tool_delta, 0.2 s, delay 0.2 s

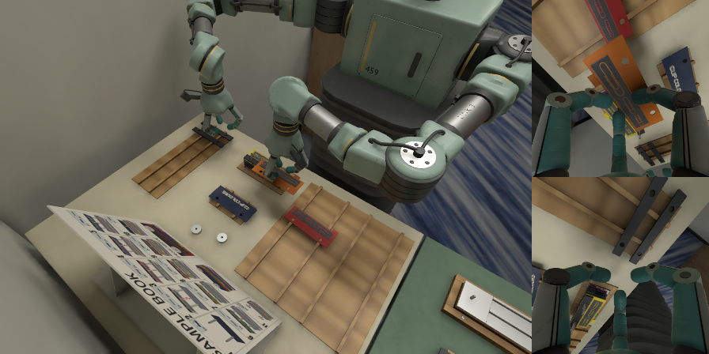R -129 624 709, 5 100 5, 62 -7 78, 30, tips 0 -23 133, 20 12 132, -20 11 132. L 47 616 526, -2 100 -3, -62 -4 -78, 26, tips 0 25 133, 15 -11 132, -15 -11 132. Base. Camera 708, 1 77 64, 100 -1 0

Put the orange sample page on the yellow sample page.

R571502536496501500500t500500499i500500500m500501500 L427449510497499500485t500495498i498503498m501503498 B500500500
